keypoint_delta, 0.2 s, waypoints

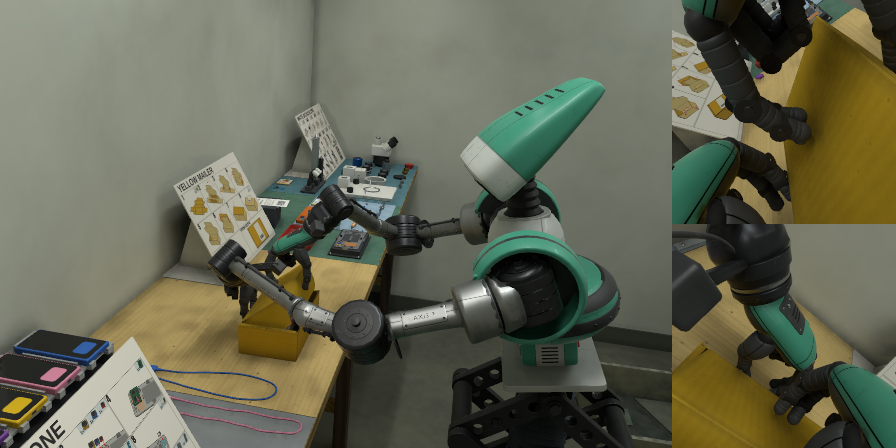R -74 610 1305, 3 100 -1, -98 3 20, 57, tips 15 8 125, 24 79 125, 6 79 126, -10 40 66, -21 39 60. L -166 681 1300, 3 99 13, -3 13 -99, 28, tips 14 -25 124, 24 -68 125, 6 -69 125, -10 -41 66, -21 -39 59. Base. Camera 1540, 2 33 94, 100 -6 0

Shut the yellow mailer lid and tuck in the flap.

R497503500485499504516499497t501512500i500500500m500500500r500500500l499500500 L500501500500499501500499501t501500500i500500499r500500500l500500500 B500500500
